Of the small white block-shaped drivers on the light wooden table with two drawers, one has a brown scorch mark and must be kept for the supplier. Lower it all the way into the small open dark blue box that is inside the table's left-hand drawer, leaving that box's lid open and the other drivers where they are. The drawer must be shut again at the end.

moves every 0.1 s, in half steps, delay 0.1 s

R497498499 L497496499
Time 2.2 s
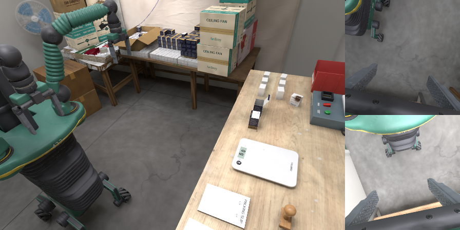C539 R369623401500600500550500587110e292568407 L417621537500600500550500586110e349570502

R497492499 L497492499
R497480499e500484500 L497480499e500484500
R497464499e500466500 L497464499e500466500
R497450499e500456500 L496450500e500456500
R496446500e502456499 L496444500e503458501
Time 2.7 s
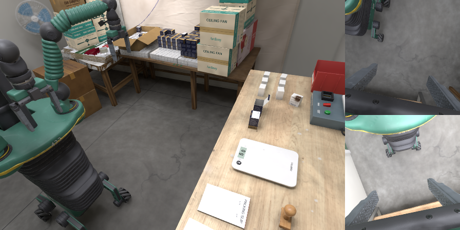C539 R369616401500600500550500587110e292562407 L417615537500600500550500587110e350564502

R497448499e502458499 L497446499e503458501
R496452498e502458499 L499450498e503458501
R497456499e501458502 L497454499e500458500
R497458499e500458500 L497458499e500458500
R496458500e500458500 L497458499e500458500
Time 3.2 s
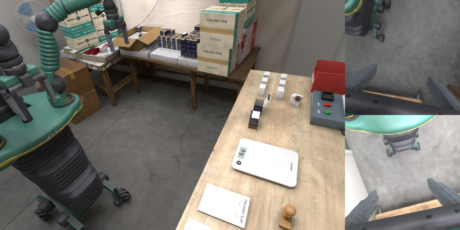C539 R369605401500600500550500587110e292553407 L417604537500600500550500587110e350555502

R496462498e500458500 L497460499e497458499
R497474499e498464501 L496472498e497462499
hold
L497496499
hold
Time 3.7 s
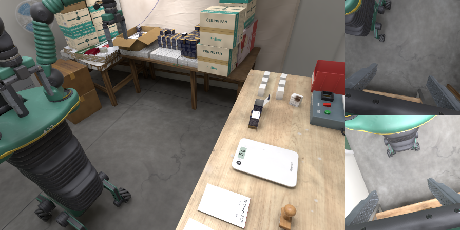C539 R369599401500600500550500587110e292544407 L417598537500600500550500587110e349546502

hold
hold
hold
B500502498
B499506495
B498512491
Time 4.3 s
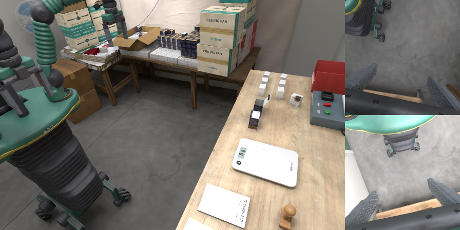C539 R369599401500600500550500586110e292544407 L418597537500600500551500586110e350546502

B498517487
L500500507 B498522483
B497526479
B496531476
B496535472
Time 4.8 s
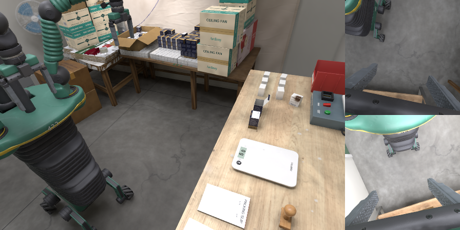C539 R370599407500600500556500583110e293544416 L427597539500600500556500583110e356546508

B496540468
B495544465
B495548462
B495552460
B495555457
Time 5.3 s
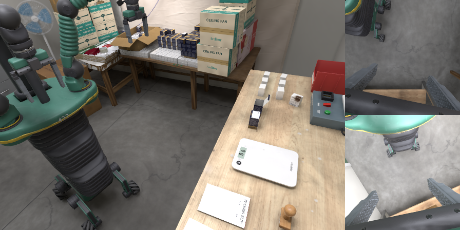C539 R373599420500600500567500574110e300544443 L450597543500600500568500574110e377546523

B494558454
B494561452
B494564449
B494566447
B494568447
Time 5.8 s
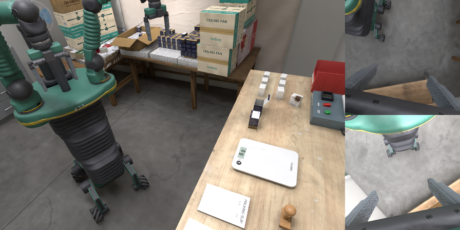C539 R380599435500600500579500561110e310544466 L476597543500600500579500561110e398546534

B494570445
B494571444
B494572443
B494573443
B494573443
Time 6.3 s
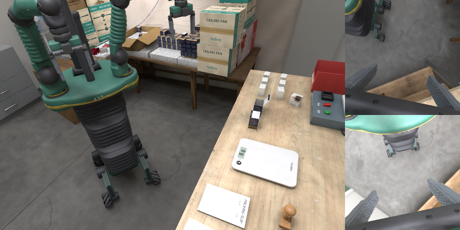C539 R392599451500600500590500543110e330544497 L509597536500600500590500543110e430546545

B494573442
B494572443
B494571444
B494570444
B494569445
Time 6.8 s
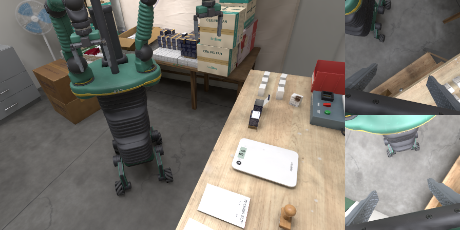C539 R409599466500600500598500520110e363544527 L543598520500600500598500520110e472546547

B494568447
B494566449
R498498501 B495563451
B495559453
B495556455
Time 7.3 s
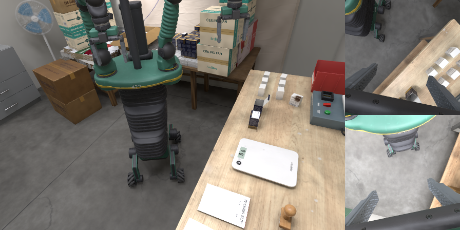C539 R425599474500600500600500502110e386544541 L566598503500600500600500502110e497546543

B495553457
B495550460
B495546464
B495542467
B496538470
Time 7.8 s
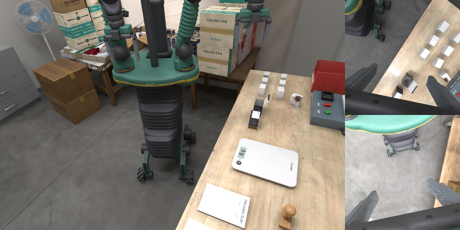C539 R438599479500600500599500487110e411544551 L582598486500600500599500486110e521546536

B496534473
B497529477
B497524481
B498519485
B498514489
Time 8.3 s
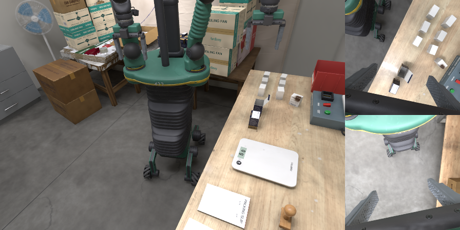C539 R447599480500600500597500477110e429544556 L591598473500600500597500477110e537546528

B499510493
B499505496
hold
hold
hold
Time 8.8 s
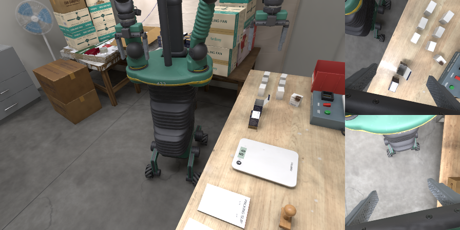C539 R448599481500600500597500476110e432544556 L592598472500600500597500475110e539546527

hold
hold
hold
hold
hold
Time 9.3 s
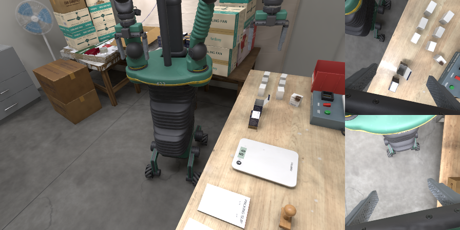C539 R448599481500600500597500476110e432544556 L592598472500600500597500475110e539546527

R520520498494492497460 L516514500498506501460
R543546491486482492500 L536532495497514502460
R564562486481474490500 L547544494497518502460
R574570485477472488500 L549544493497518502470
R578574483476470486500 L546544492497516502500
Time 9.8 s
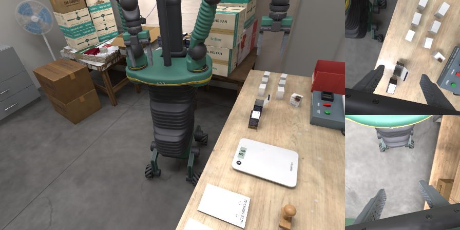C539 R458610478505599491599494490070e432544559 L599605470498600499594501466073e543548524

R576574484476470486500 L544542493496516500500
R576574484476470486500 L544542493496518500500
R577574485476470486500 L544542493496518500500
R577574485476470486500 L547542494496516500500
R577574485476470486500 L546542492496516500500
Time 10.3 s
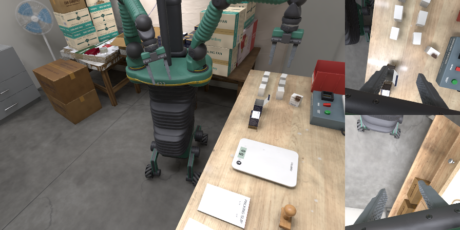C539 R478630473521594475597483519070e433544560 L612617468496600496587502452064e552552519

R577572485476470486500 L544542493496518500500
R577572485476470486500 L544542493496518500500
R577572485475470485500 L547542494496516500500
R577574485473470486500 L547542494497516502500
R575576486474470487500 L544542493495518503500
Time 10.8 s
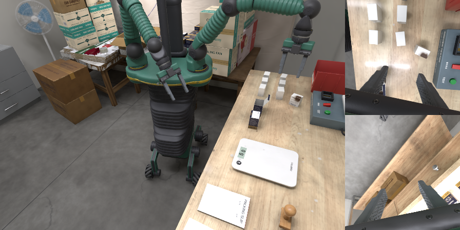C539 R499650469541585465585479548070e437546548 L625629465493600494579502438064e563559514

R574574487477470488500 L544542493494518501500
R575570486476470486500 L544542493496518500500
R577566485475470485500 L544542493496516500500
R578566487475470485500 L540540493496514500500
R579568489477470484500 L535532496496512500500
